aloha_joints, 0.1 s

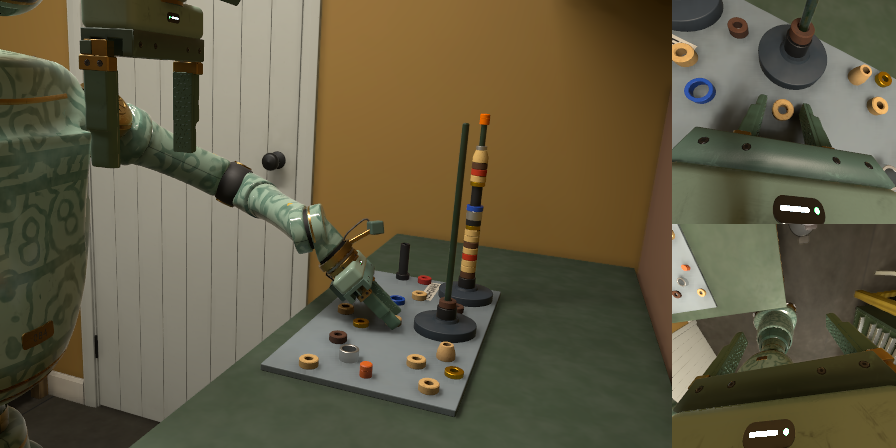R joints 139 37 -103 93 -101 125 -169, 462 -192 360, 0 0 -100, 0 -100 0, 110. L joints 53 55 -60 104 43 -72 -95, 601 332 28, 72 12 -68, 17 -99 0, 46. Torso joints 302. Base. Camera 764 -660 428, -26 94 -24, 96 28 6
[0.922, 0.962, -1.043, 1.821, 0.747, -1.263, -1.661, 0.42, 2.433, 0.645, -1.803, 1.616, -1.770, 2.189, -2.954, 1.00, 0.302, 0.000, 0.000, 0.000]

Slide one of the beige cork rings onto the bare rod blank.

[0.920, 0.964, -1.044, 1.821, 0.746, -1.261, -1.661, 0.15, 2.433, 0.645, -1.803, 1.616, -1.770, 2.189, -2.954, 1.00, 0.302, 0.000, 0.000, 0.000]
